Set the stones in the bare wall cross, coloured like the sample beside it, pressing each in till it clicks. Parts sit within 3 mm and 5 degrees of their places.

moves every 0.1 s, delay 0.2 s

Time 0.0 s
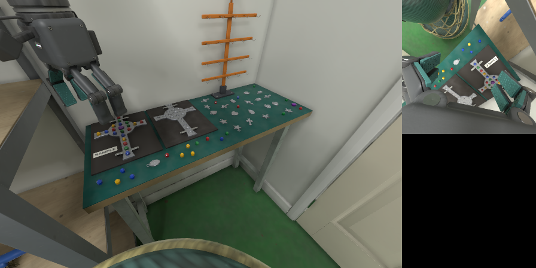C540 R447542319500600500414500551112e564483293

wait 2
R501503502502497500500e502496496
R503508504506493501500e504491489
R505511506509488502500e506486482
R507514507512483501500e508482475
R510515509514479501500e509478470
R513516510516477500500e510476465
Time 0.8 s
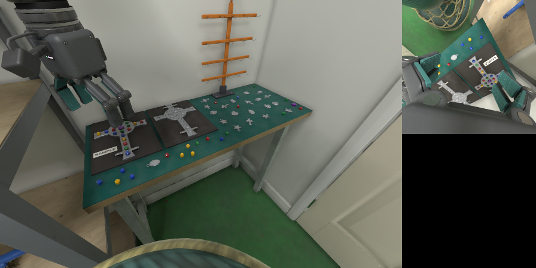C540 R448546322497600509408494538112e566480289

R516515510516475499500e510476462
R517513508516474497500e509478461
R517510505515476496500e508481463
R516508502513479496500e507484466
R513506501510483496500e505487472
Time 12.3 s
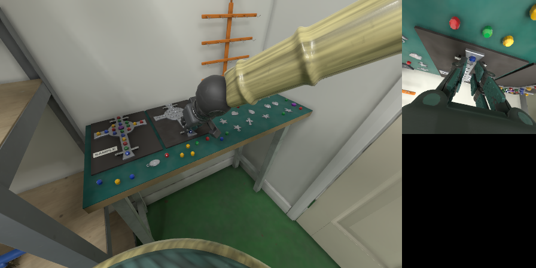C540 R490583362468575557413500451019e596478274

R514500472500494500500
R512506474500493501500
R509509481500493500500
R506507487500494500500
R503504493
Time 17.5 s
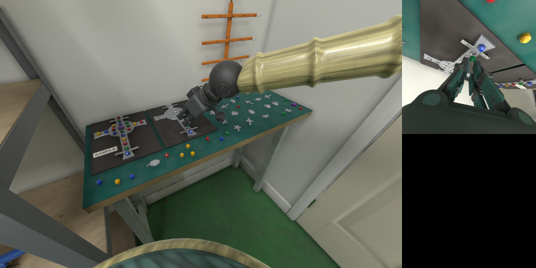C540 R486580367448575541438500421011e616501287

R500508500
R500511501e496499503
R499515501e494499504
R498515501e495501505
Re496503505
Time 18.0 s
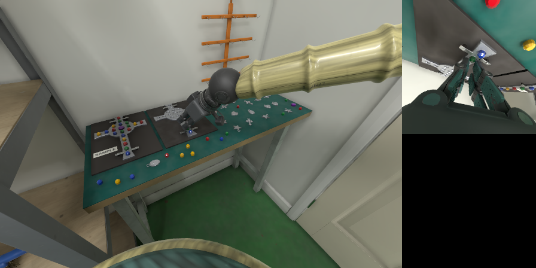C540 R486584368448575541438500421011e615501289

R498514501
R498514501499499499500
hold
hold
R499506500
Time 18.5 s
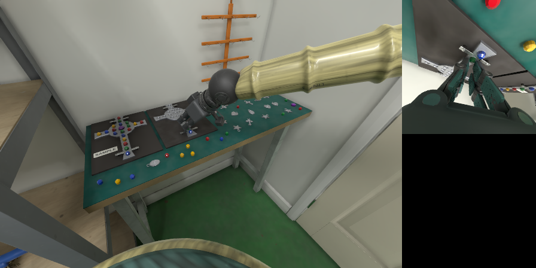C540 R486584368448575541438501421011e615501289

R499499500
R500498500
hold
hold
R500498499500500500510
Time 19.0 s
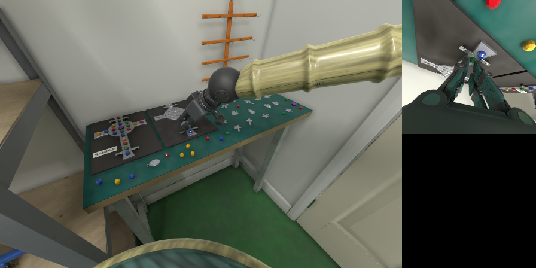C540 R486584367448576540439500421011e616502289

R500498499500500500508
R500499500
hold
hold
hold
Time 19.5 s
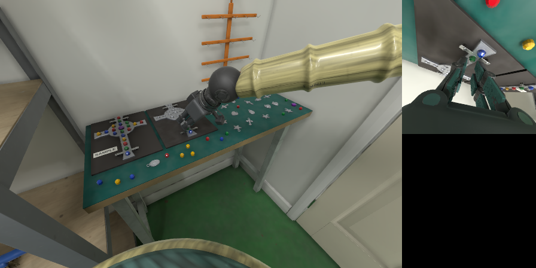C540 R486583367448576540439500421019e616502289

R500494499
R499488497e499493494
R494485489499502498500e490483490
R488485479497504496500e481475488
R483490469494506494500e472468487
R481496461493508492500
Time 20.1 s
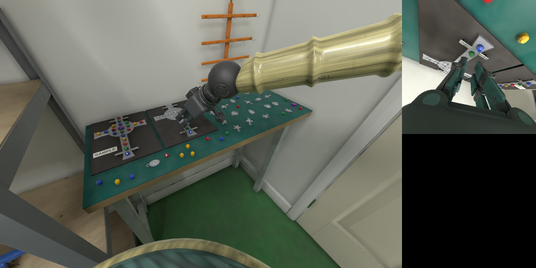C540 R485579365450576540438500422019e614498286

R479503458492508491500
R479507460492508491500
R484511468491508492500e463480495
R487512475491508493500
R491511483492507494500
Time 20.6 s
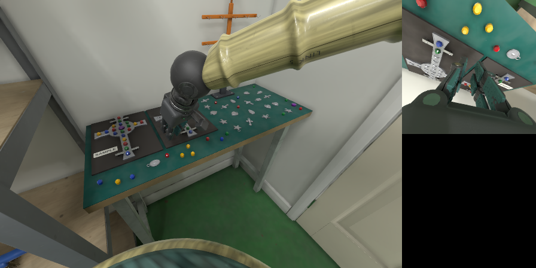C540 R475578346467587536427501431019e596481280

R494509491493505495500
R497506496496503497500
hold
hold
hold
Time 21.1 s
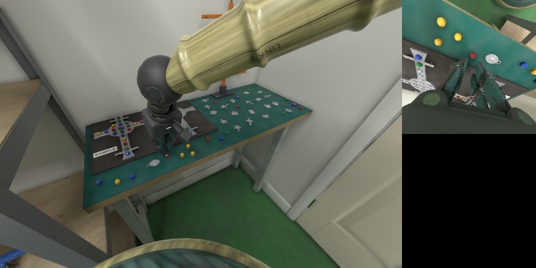C540 R471583337480594528420500440019e584477280

hold
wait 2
R500503500
R499507500
R499508500
R499507501
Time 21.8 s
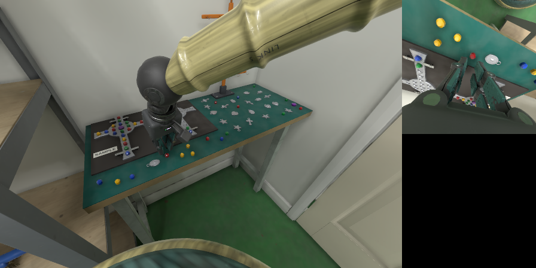C540 R471584337480594528420500440020e583477281

R500505501
hold
hold
R500500500
hold
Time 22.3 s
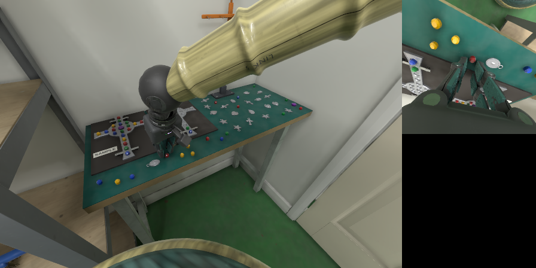C540 R471587338480594528420500440019e582478282

hold
R500500500500500500480
hold
hold
hold
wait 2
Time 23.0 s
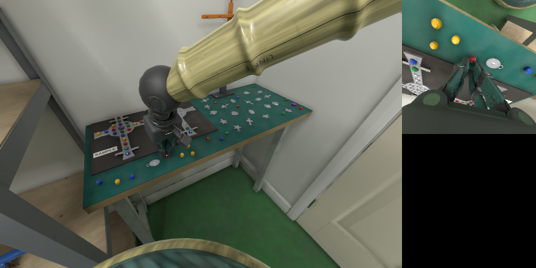C540 R471587338480594528420500440011e582478282

R500492499e502498496
R501484501e506498494
R505480513500501500500e510502498
R509481527499502500500e510506504
R512485540499503500500e509510510
R514490546500504500500e506512514
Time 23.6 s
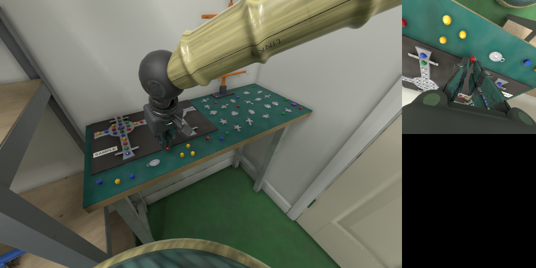C540 R472580341480594528420500441011e585478281

R514496549501504500500e503513516
R514501548501504500500e500513516
R512506542501505500500e498512515
R510508534501505500500e496510512
R507509523501504500500e495506508
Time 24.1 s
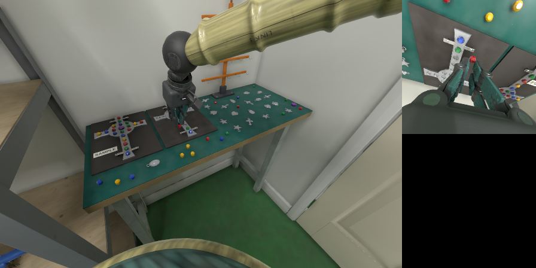C540 R479578366481594528416499446011e588485289

R504508513501503500500
R502505506
hold
hold
hold
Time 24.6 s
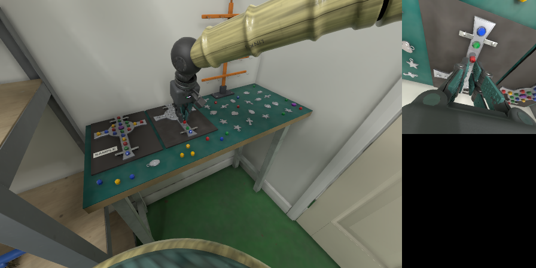C540 R482581375483594530413500451011e586489293

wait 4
R500504500
R500509501
R500510501
R500509500
R500512500
R499516501
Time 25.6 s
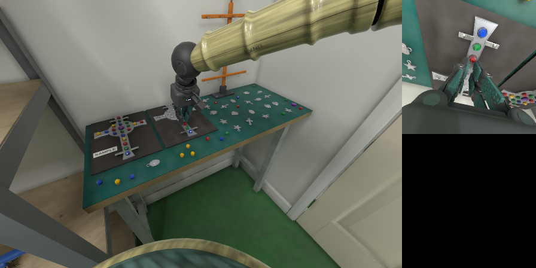C540 R482584376483594530413500451011e586490294

R499517502
Re495502503
hold
hold
R499507501
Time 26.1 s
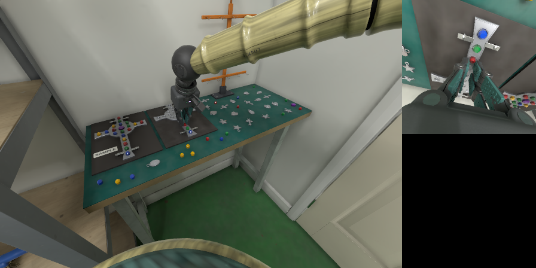C540 R482586376483594529413500451011e586490296

R500499500
R500498500
hold
hold
R500498500500500500510
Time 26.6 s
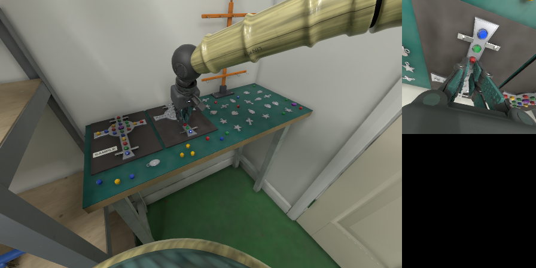C540 R482585376483594530413500451011e586490295

R500498500500500500508
hold
hold
hold
hold
R499493499
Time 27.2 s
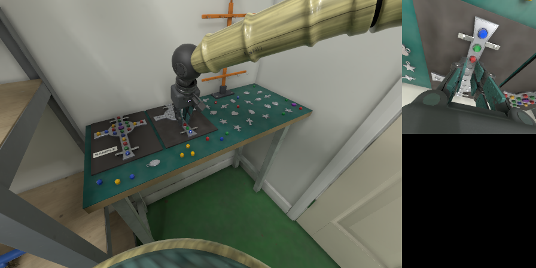C540 R482585376483594530413500451019e586490295

R497487497
R491484486500499500500e496490491
R483485474500497500500e493486488
R476487464500496499500e490485487
R473491459500496500500e488485487
R471495457500496500500e487486488
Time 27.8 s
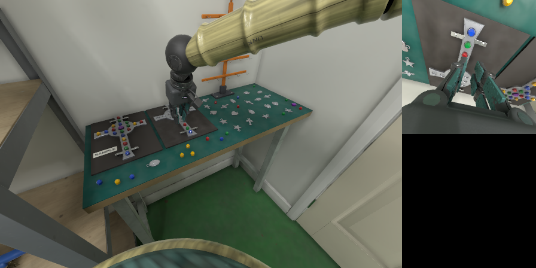C540 R478579370482594530414500449019e585486291

R471497456500495500500e486488490
R472500457499495500500e485489491
R472502457499495500500e484490492
R471504456499495500500e483490493
R471505457500495501500e481491493
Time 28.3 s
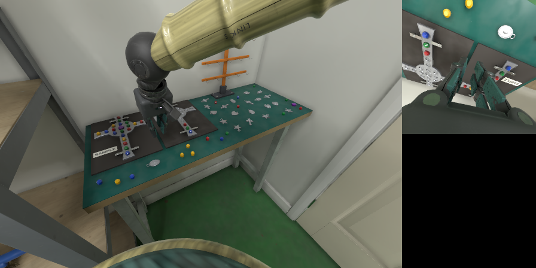C540 R463576347481594528418501442019e577478284

R471506457500495501500e480491493
R472508458499494500500e478492494
R476510464499495500500
R481510471499496500500
R487509480499496501500
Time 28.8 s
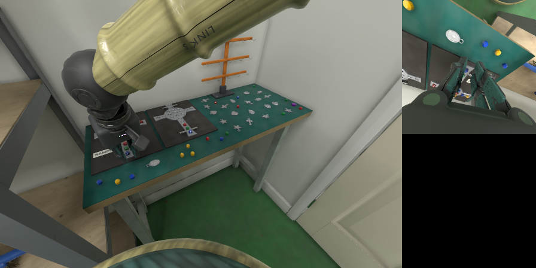C540 R448579323478594526424500435019e566472280

R491507488500496501500
R496504494e495499500
Re498499499
R500500500
hold
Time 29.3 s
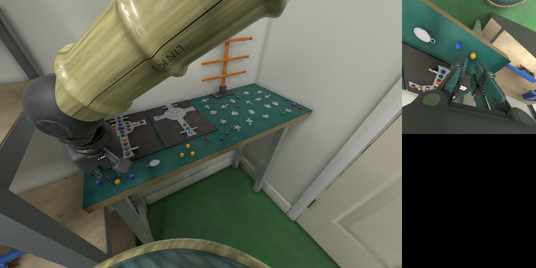C540 R441583313476594525429500430019e559472279

hold
hold
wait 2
R500504500
R499507500
R499508500
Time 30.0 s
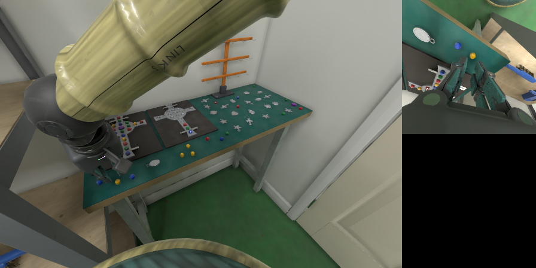C540 R441583313476594525429500430019e560472279

R500507501
R500505501
R500503500
R500501500
hold
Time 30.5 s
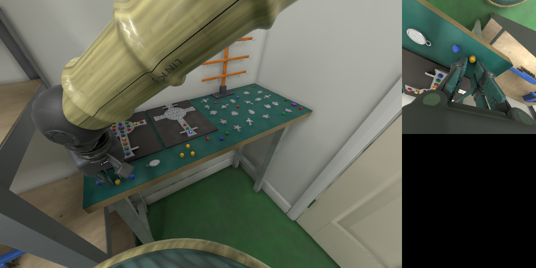C540 R441587313476594524429500430019e558472280

hold
hold
R500500500500500500480
hold
hold
hold
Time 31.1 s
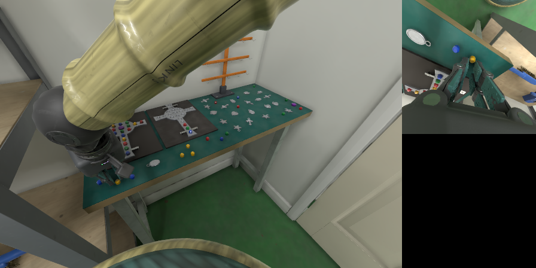C540 R441587313476594525429500430012e558472281

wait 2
R501492500e503498497
R503485502e508498496
R509481514500502500500e516501499
R516482528500504499500e521506504
R522485539499505499500e523508507
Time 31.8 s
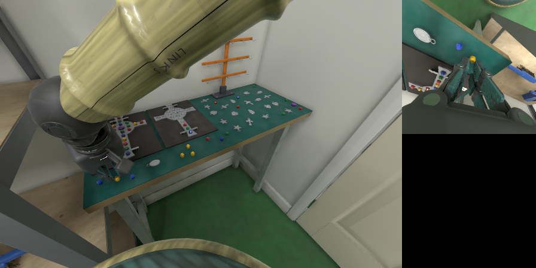C540 R442583314476594525428500430011e560472280

R525489545500506500500e521508507
R526493546501507500500e518508507
R527495546501507500500e515507506
R527496547500508500500e513507507
R526498547500508500500e510508508
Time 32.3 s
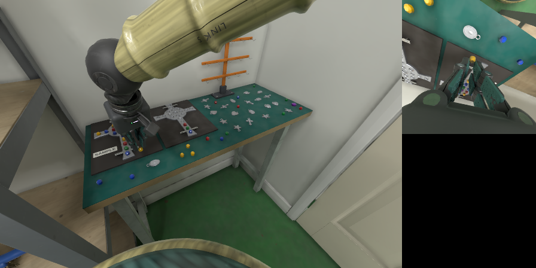C540 R455576337479594527421500438011e571476283

R526500546501508499500e508509508
R527502546501508499500e507510509
R526503546501508500500e506510510
R525505546501507500500e505511511
R523507540501507500500e502509510
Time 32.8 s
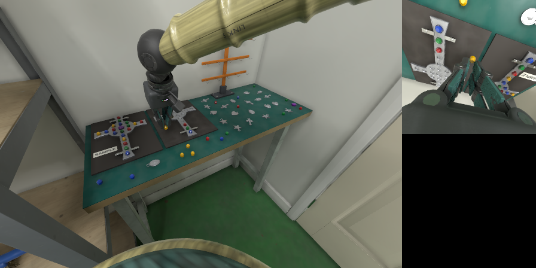C540 R469576362483594529413500450011e578481288

R519509532501507500500e500507509
R513507522501506499500e497504506
R508506514501505499500e495502503
R504504507e496500501
R501502502500501500500
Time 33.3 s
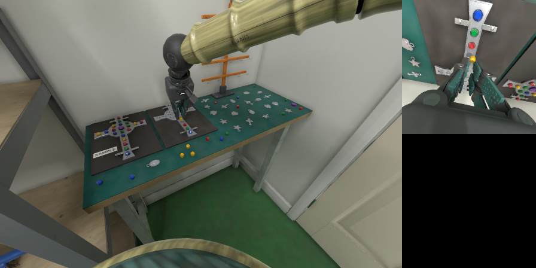C540 R479580380487594531408500461011e579487294

hold
hold
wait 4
R499505500
R499509501
R499510501
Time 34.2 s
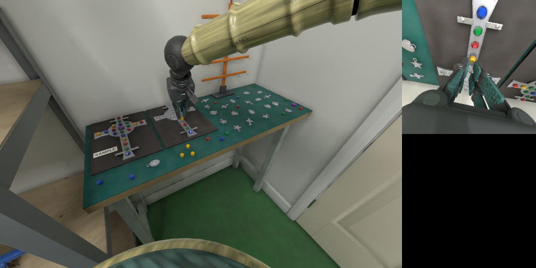C540 R480581381488594532407500463011e578487294

R500509500
R500512500
R499515501e496503504
R499516501e495503503
hold
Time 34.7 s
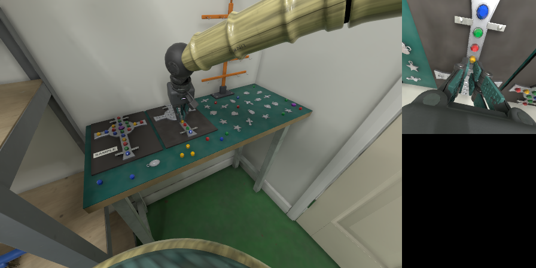C540 R480585381488594532407500463011e578488296

hold
hold
R499506501
R500499500
R500498500
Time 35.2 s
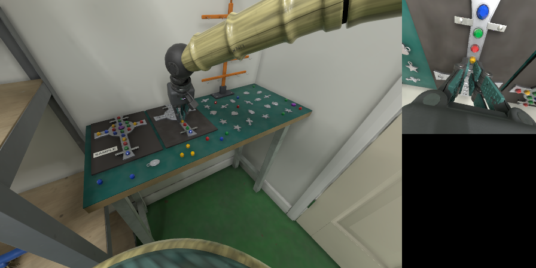C540 R480585382488594531407500463011e577488297

hold
hold
R499498500500500500510
R499498500500500500508
hold
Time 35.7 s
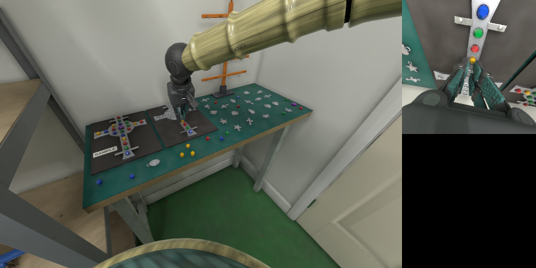C540 R480585381488594531407500463011e578488296

hold
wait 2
R500494499
R499487497
R494484487500499500500e501490490
R489485475500497500500e499486486
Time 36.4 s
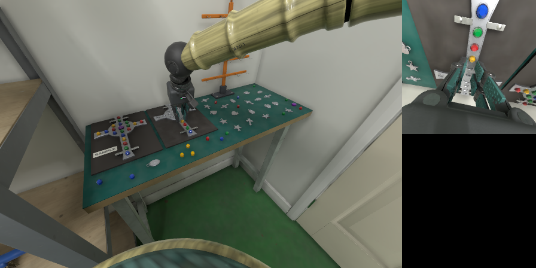C540 R480584381488594531407500463019e578488295

R483488464500496500500e497484483
R480491458500496500500e496485483
R479494456500496500500e495486484
R479497455500495500500e495486485
R479499455500495500500e493487486
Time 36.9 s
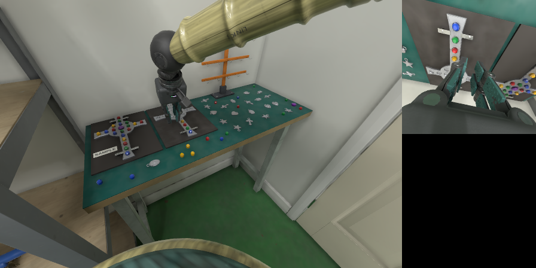C540 R473577367486594531409500458019e577481288

R479502455499495500500e492489487
R479503454499495500500e491490488
R479505455499495501500e490491489
R478507455499495501500e488491490
R480508457500495500500e486492491
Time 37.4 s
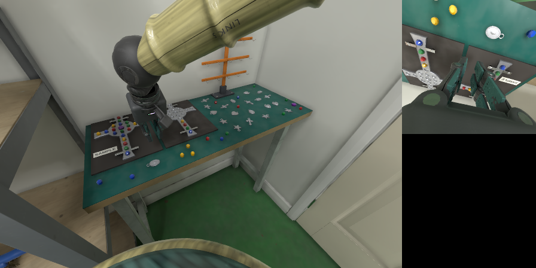C540 R462577342484594530413501450019e572474280

R483509463500495500500e487494494
R486510471499495500500e489496497
R490509481499496500500
R494507488499497500500
R497504494
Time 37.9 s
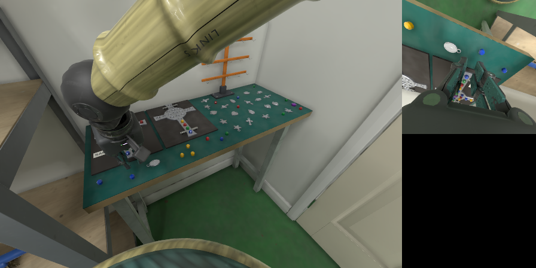C540 R452581321481594529418501443019e565469275

R499502498500499501500
hold
hold
hold
hold
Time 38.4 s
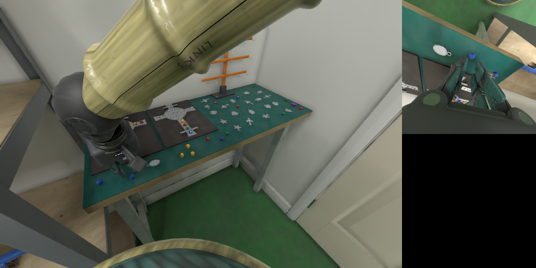C540 R450583317479594528420500440019e563469275

hold
R500503501
R500507501
R500508501
R500507501
R499505500
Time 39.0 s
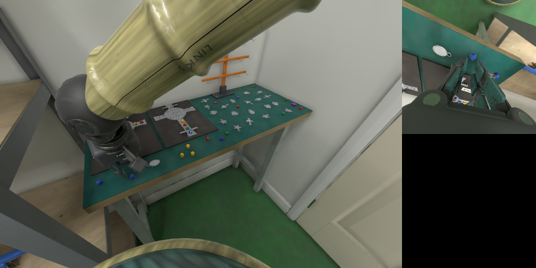C540 R450585317479594528420500440019e563470276

R499503500
hold
hold
R500500500500500500480
hold
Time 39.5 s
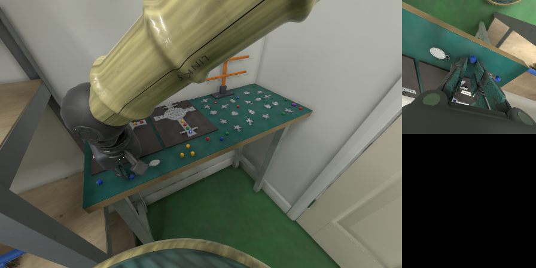C540 R450587318479594528420500440019e562470276

hold
hold
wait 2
R501492499e503498496
R502485501e508498496
R506482513e514503502
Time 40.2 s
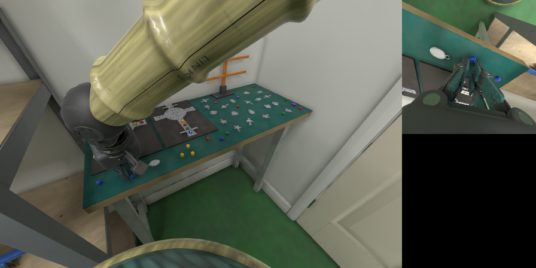C540 R450587318479594528420500440011e562470276

R511483529500501499500e518508508
R515485540499502500500e519512513
R517489544500502500500e518513514
R518493547501502500500e515513515
R518494549501503500500e512514515
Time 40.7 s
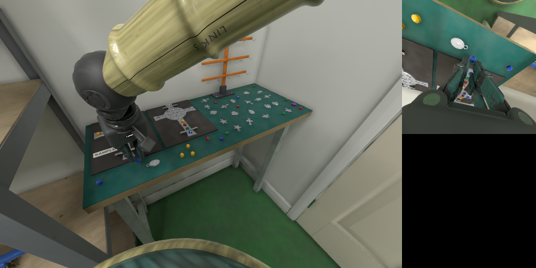C540 R454578328480594527419500441011e570473279

R518496549500503500500e510514515
R518498548500503500500e508514515
R519500548501503499500e507514516
R518502548501503499500e505515516
R518504548501503500500e504516517
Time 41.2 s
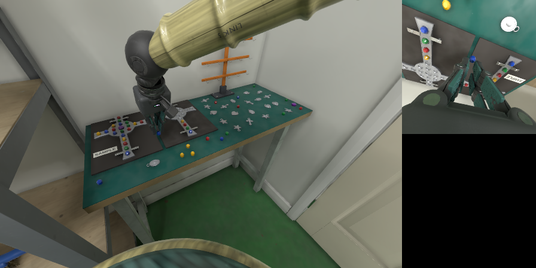C540 R464576354481594527417499445011e577481288

R517505546e503517517
R515507540501502500500e501515515
R512508532501503500500e499512512
R508508522
R505506514501502500500
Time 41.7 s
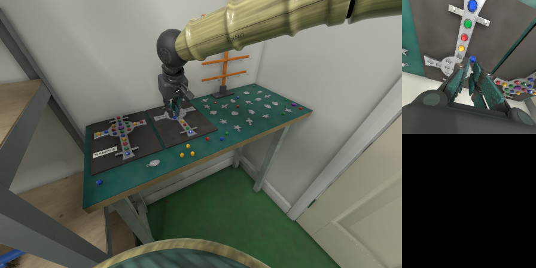C540 R474578379482594529414500448011e580490297

R502504506
hold
hold
hold
hold
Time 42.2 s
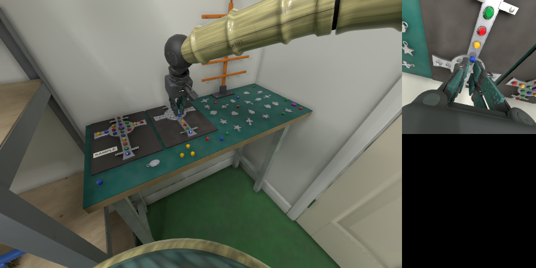C540 R476581386483594530413500451011e579493300

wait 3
R500505501
R500510501
R500510501
R500508500
R499511500
R499516501e495503504
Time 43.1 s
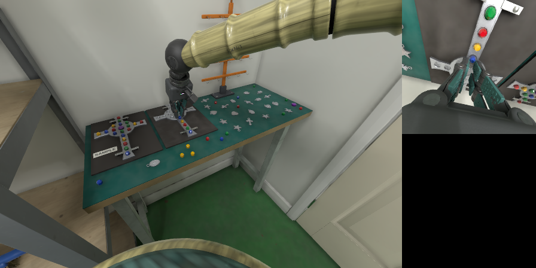C540 R476584387483594530413500451011e579494301

R499517502
hold
hold
R500506501
R500499500
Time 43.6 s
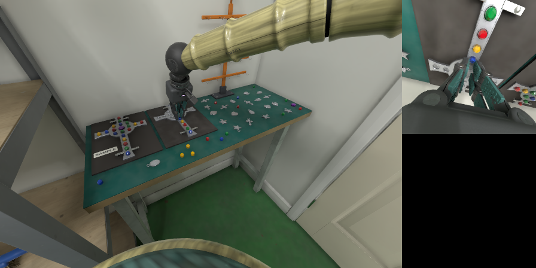C540 R476586387483594529413500451011e578495303

R500498500
hold
hold
R500497500500500500510
R500497500500500500508
